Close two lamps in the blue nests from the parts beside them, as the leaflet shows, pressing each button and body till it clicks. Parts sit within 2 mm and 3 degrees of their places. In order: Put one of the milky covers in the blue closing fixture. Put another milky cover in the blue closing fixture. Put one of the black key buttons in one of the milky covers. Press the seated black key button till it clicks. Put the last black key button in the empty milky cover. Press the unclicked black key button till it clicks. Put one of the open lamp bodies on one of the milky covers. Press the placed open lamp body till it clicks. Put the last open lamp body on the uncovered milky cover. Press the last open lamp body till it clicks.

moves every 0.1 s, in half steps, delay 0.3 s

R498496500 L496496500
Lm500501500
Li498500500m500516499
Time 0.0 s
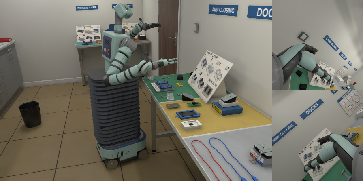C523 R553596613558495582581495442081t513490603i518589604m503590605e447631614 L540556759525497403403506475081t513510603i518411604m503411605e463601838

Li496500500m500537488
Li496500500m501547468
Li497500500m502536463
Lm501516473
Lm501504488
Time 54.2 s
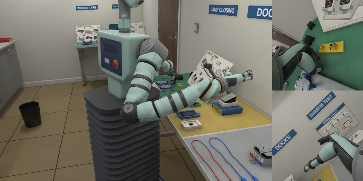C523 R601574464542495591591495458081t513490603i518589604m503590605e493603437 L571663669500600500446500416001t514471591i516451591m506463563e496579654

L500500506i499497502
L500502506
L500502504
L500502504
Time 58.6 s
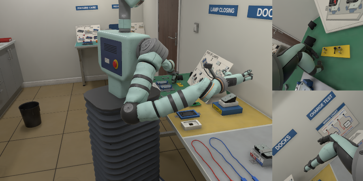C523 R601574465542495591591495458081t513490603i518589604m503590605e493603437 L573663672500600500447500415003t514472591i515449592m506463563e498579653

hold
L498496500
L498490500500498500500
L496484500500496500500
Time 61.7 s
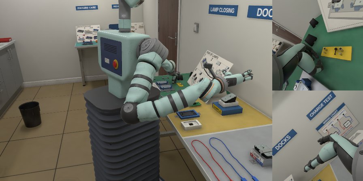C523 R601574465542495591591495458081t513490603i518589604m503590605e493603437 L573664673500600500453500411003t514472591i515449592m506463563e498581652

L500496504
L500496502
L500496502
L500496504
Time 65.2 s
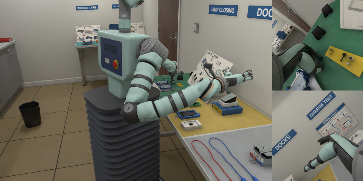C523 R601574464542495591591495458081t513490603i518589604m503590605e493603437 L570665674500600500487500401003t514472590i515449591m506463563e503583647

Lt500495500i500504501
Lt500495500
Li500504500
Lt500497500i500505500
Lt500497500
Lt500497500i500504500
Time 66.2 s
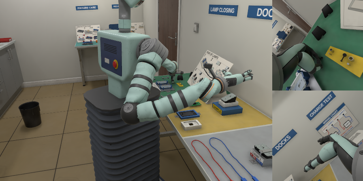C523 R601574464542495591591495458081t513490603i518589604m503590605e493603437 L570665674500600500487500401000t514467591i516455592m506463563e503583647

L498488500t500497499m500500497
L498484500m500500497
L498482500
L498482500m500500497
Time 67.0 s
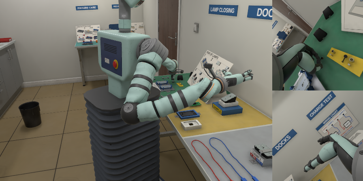C523 R601574464542495591591495458081t513490603i518589604m503590605e493603437 L570661674500600500487500401000t514467590i516455591m506463557e502581649

hold
L496496500
hold
hold
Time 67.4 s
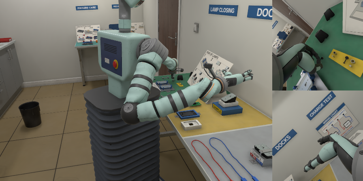C523 R601574465542495591591495458081t513490603i518589604m503590605e493603437 L570659674500600500487500401000t514467590i516455591m506463555e501580650

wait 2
L494492498500496500500
L490486498500494500500
L488484498498492500500
L486484496498490500500
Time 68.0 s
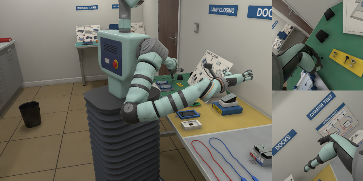C523 R601574465542495591591495458081t513490603i518589604m503590605e493603437 L570659674500600500487500401000t514467590i516455591m506463555e501579651

L484486496500488502500
L484490496500488504500e502490502
L484492496498488504500e504490500
L482494496498486504500
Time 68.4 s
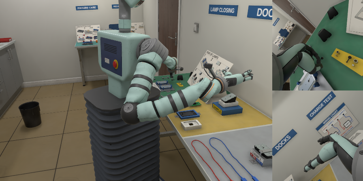C523 R601574465542495591591495458081t513490603i518589604m503590605e493603437 L568656674500600499494499400000t514467590i516455591m506463555e500578652

L480496498498484504500
L482498496498484504500
L482496496500486504500
L482496496500486506500
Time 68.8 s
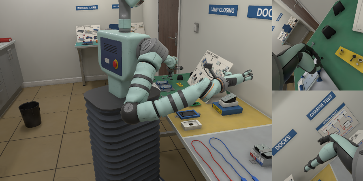C523 R601574465542495591591495458081t513490603i518589604m503590605e493602437 L565655673497600499503499400000t514467590i516455591m506463555e500576652

L482496496500486506500
L482496496500486504500
L482498496498484504500
L482498498498484506500
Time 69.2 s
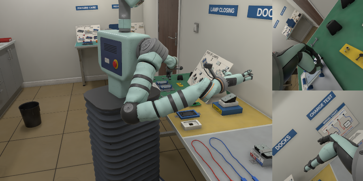C523 R601574465542495591591495458081t513490603i518589604m503590605e493603437 L561655672494600498514498401000t514467590i516455591m506463555e500577652

L482498496500486506500
L482496496500486506500
L482498496500486506500
L482498498500486506500
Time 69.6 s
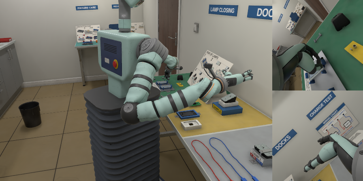C523 R601574465542495591591495458081t513490603i518589604m503590605e493603437 L557655671490599496527499404000t514467590i516455591m506463555e501577651

L482500498500486506500
L482500496500488504500
L482502496500490504500
L482502498500490504500
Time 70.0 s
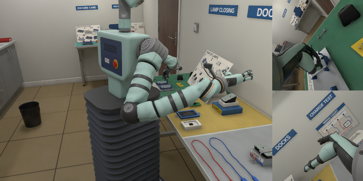C523 R601574464542495591591495458081t513490603i518589604m503590605e493603437 L553656671486599495537500407000t514467590i516455591m506463555e502578651

L482504498500492504500
L482504498500492504500
L482504498500492504500
L484502498500494504500t502497499m500500499
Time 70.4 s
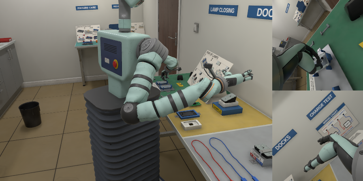C523 R601574465542495591591495458081t513490603i518589604m503590605e493603437 L550656670484599494544501410000t514467590i516455591m506463555e502578650

L490500498
L496498500500498500500
Lt501498498i500502499m500500501
hold
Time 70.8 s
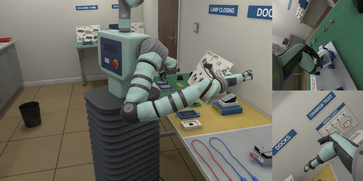C523 R601574465542495591591495458081t513490603i518589604m503590605e493603437 L546658669481598493549503413000t515467591i516455591m506463555e501579650

Lt500498499m500500502
hold
hold
L498496498498504500500
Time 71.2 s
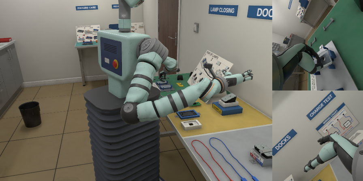C523 R601574465542495591591495458081t513490603i518589604m503590605e493603437 L546658670481598493549503413000t516467590i516455591m506463556e501579650

L498496498498506502500
L496496498498506504500
L496496498498506504500
hold
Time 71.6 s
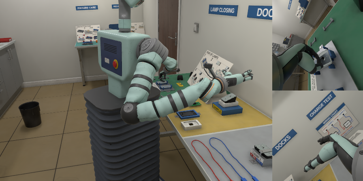C523 R601574465542495591591495458081t513490603i518589604m503590605e493603437 L546658669481598492548502412000t516467590i516455591m506463557e501579651

L498500500
hold
L498500500
Lt499499499
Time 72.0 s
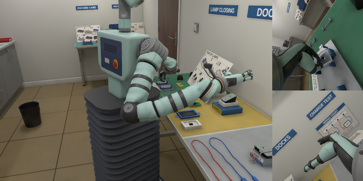C523 R601574464542495591591495458081t513490603i518589604m503590605e493603437 L546658669478597492545503410000t516467590i516455591m506463557e501579651

hold
hold
Lt500498499i500502499
L498498500
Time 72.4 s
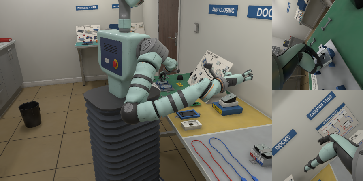C523 R601574465542495591591495458081t513490603i518589604m503590605e493603437 L546658669478597492545503411000t515466590i516456591m506463557e501579650

Lt500499500i500501500m500500499
Lm499500500
hold
Li500502499m500500501
Lt500498499
hold
L498494500t500500499i500499500m500500502
Lt500504500i500495500
L498494500t500506500i499493500m500499503
L498494500m500499503
L498486500m500500502
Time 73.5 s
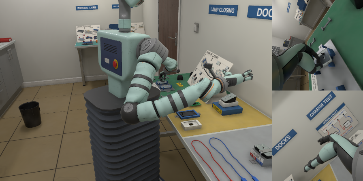C523 R601574465542495591591495458081t513490603i518589604m503590605e493603437 L546658669478597492545503411000t515466590i516455591m505463558e501579650

L498480500
L498484500m500500501
Lm500500501
hold
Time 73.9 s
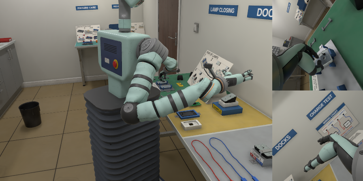C523 R601574465542495591591495458081t513490603i518589604m503590605e493603437 L546657669478597492545503411003t515472590i515449591m505463561e501578651

Lm500501501
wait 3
L498498502498518496500
L500498504494536492500
L500496504494544490500
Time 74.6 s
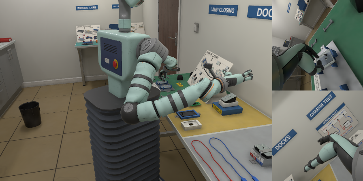C523 R601574465542495591591495458081t513490603i518589604m503590605e493603437 L546655669478597492545503411003t515472590i515449591m506464562e501577651

L502496504494548488500
L502498504494550488500
L502498504494548488500
L502496504496548488500
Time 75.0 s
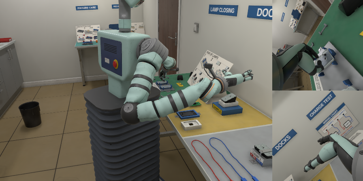C523 R601574465542495591591495458081t513490603i518589604m503590605e493603437 L547656670481598494524498403003t515472590i515449591m506464562e495576656

L500498506496548490500
L502498506496548490500e460486518
L502498506498548490500
L502496504498550490500
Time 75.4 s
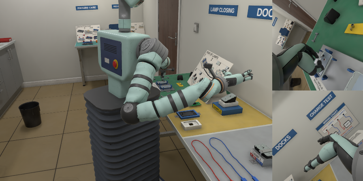C523 R601574465542495591591495458081t513490603i518589604m503590605e493603437 L548656671488599496482494402003t515472590i515449591m506464562e483574662

L502496504498550490500
L502498506500548490500
L500498506500546490500
L500502504500542490500e478492506
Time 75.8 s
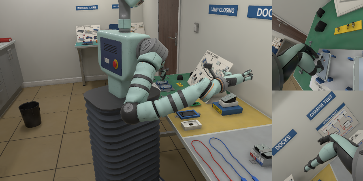C523 R601574465542495591591495458081t513490603i518589604m503590605e493603437 L549656672493600498446495416003t515472590i515449591m506464562e475572665

L502502504500534492500
L500500504500520496500
hold
hold
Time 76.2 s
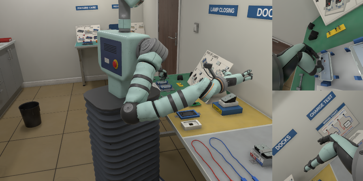C523 R601574465542495591591495458081t513490603i518589604m503590605e493603437 L550656673499600500421499438003t515472590i515449591m506464562e470570666

hold
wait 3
L500504502
L500512504
L500512502
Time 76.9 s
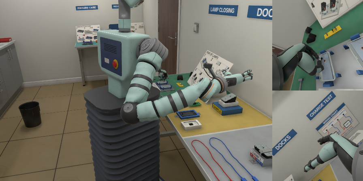C523 R601574465542495591591495458081t513490603i518589604m503590605e493603437 L550656673500600500418500443003t515472590i515449591m506464562e470570667

L498508500
L498502500
hold
hold
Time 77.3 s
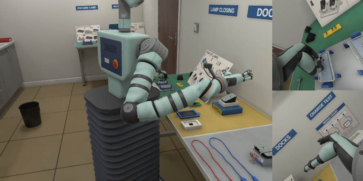C523 R601574465542495591591495458081t513490603i518589604m503590605e493603437 L550659674500600500418500443003t515472590i515449591m506464562e471572666

Lt500498500i500502500
Lt500496500i501504500
Li501504500
Lt500496500i501504500
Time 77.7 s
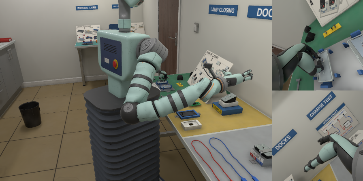C523 R601574465542495591591495458081t513490603i518589604m503590605e493603437 L550659674500600500418500443003t515472590i515449591m506464562e471572666

Li500504500
Lt500497500i500504500
Lt500497500i500504500
L498492500t500497500
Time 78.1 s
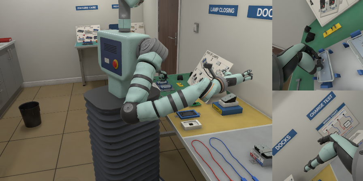C523 R601574465542495591591495458081t513490603i518589604m503590605e493603437 L550659674500600500418500443000t515468590i516453591m506464562e471572666

L498488500t500500499i500501499
L498486498500494502500t501497497i501503497m500500498
L498488498500486502500i501504497m500500497
L498492498500478504500t501496498
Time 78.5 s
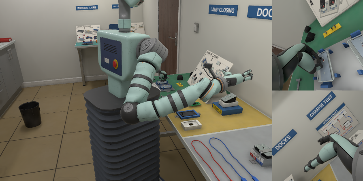C523 R601574465542495591591495458081t513490603i518589604m503590605e493603437 L550659674500600500418500443000t515466591i516456592m506464562e470572666

L498496496500472504500t500496498m500500497
L498496494500470504500m500500497
L498496494500470506500
L496498496502470506500m500500497
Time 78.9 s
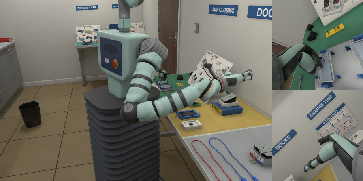C523 R601574465542495591591495458081t513490603i518589604m503590605e493603437 L550657673498600499426498433000t515467590i516456591m506464560e472572666

L498498496502470504500e524502494
L498496496500470504500
L498496496500470506500m500500498
L496498496502470506500
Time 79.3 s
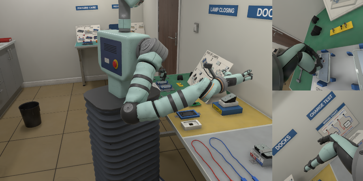C523 R601574465542495591591495458081t513490603i518589604m503590605e493603437 L549657672495600499443496418000t515466590i516456591m506463556e476574664

L496498496502470506500
L496496496502470506500m500499499
L498496496504470506500
L498498496504470506500
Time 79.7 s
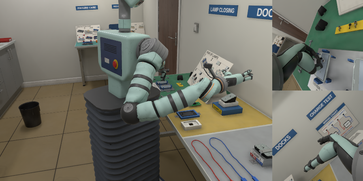C523 R601574465542495591591495458081t513490603i518589604m503590605e493603437 L549657671492600498464495407000t515466590i516456591m506463554e481575663

L498500496502470506500
L498500496502472504500
L496500496504474504500
L496500496504474506500
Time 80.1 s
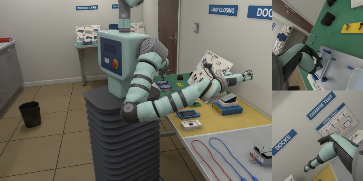C523 R601574465542495591591495458081t513490603i518589604m503590605e493603437 L548657671488599498484496401000t514466590i516456591m506463553e485576661

L496500496504474506500
L496500496504476504500
L498500498504478504500
hold
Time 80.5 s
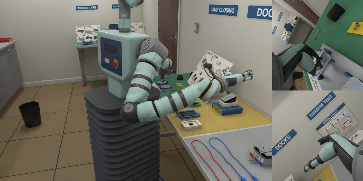C523 R601574465542495591591495458081t513490603i518589604m503590605e493603437 L548658670485599497505498400000t514466590i516456591m506463553e490578658

L498498500500496500500
hold
hold
hold
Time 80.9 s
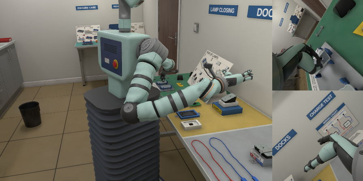C523 R601574464542495591591495458081t513490603i518589604m503590605e493603437 L548658670483598497520500402000t514466590i516456591m506463553e494580655

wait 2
L498498500498494494500
L498500502496488488500
L496500502498490484500
L494498500502496482500
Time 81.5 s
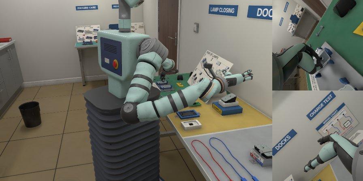C523 R601574465542495591591495458081t513490603i518589604m503590605e493603437 L548659669483598496520500402000t514466590i516456591m506463553e494580655

L494498500504500480500
L496498500504500480500t502497499e478492514
L498498498504500480500t501498500i500502499m500500501
L496498498504500482500m500500502
